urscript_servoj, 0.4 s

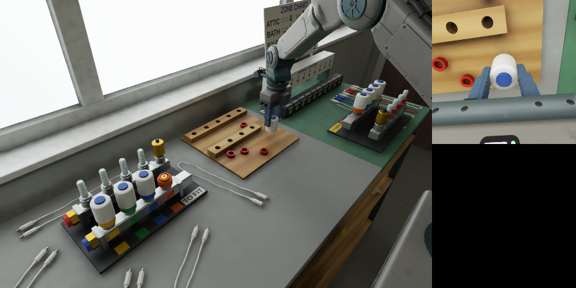R joints 14 54 -12 78 13 50 -26, 635 -225 80, 0 0 -100, -6 -100 0, 40. Torso joints 555. Base. Camera 188 502 571, 58 -58 -58, -71 -70 0
servoj([0.2441, 0.9381, -0.2156, 1.3538, 0.2303, 0.8721, -0.4599])
rq_move(163)
set_torso([0.555])
set_base([0.000, 0.000, 0.0000])

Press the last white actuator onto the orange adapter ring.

servoj([0.1182, 0.7589, -0.1894, 1.4440, 0.1618, 0.9478, -0.4721])
rq_move(254)
